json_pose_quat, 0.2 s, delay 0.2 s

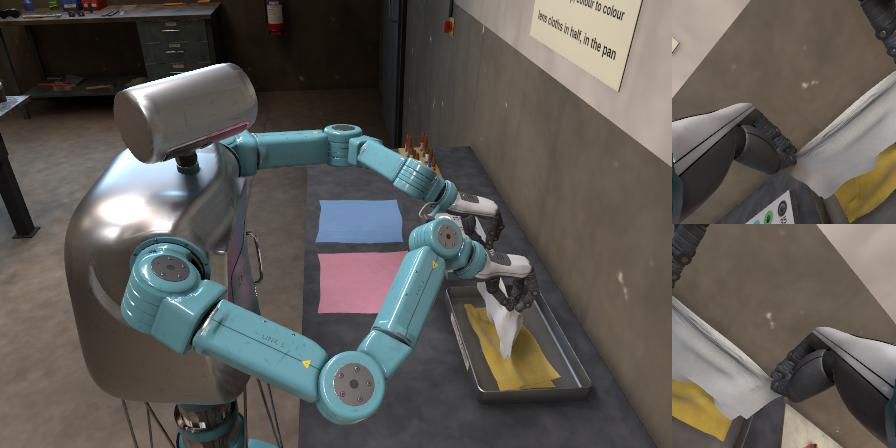R 645 -108 208, 32 0 -95, 95 0 32, 0, tips 14 35 123, 21 46 124, 4 48 123. L 645 86 208, 32 0 -95, -95 0 -32, 0, tips 14 -38 124, 21 -48 125, 5 -51 124. Base. Camera 315 -850 846, 1 85 -52, 100 -2 -3
{"right": {"position": [0.645, -0.108, 0.208], "rotation": [0.114, 0.698, 0.697, 0.116], "gripper": 0.000, "thumb": [0.014, 0.035, 0.123], "index": [0.021, 0.046, 0.124], "middle": [0.004, 0.048, 0.123]}, "left": {"position": [0.645, 0.086, 0.208], "rotation": [0.114, -0.698, 0.698, -0.113], "gripper": 0.000, "thumb": [0.014, -0.038, 0.124], "index": [0.021, -0.048, 0.125], "middle": [0.005, -0.051, 0.124]}, "base": [0.000, 0.000, 0.000]}

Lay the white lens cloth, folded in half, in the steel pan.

{"right": {"position": [0.691, -0.105, 0.202], "rotation": [0.129, 0.695, 0.694, 0.133], "thumb": [0.016, 0.043, 0.121], "index": [0.020, 0.041, 0.122]}, "left": {"position": [0.689, 0.089, 0.202], "rotation": [0.132, -0.695, 0.694, -0.133], "thumb": [0.016, -0.050, 0.120], "index": [0.020, -0.042, 0.123], "middle": [0.004, -0.051, 0.124]}}
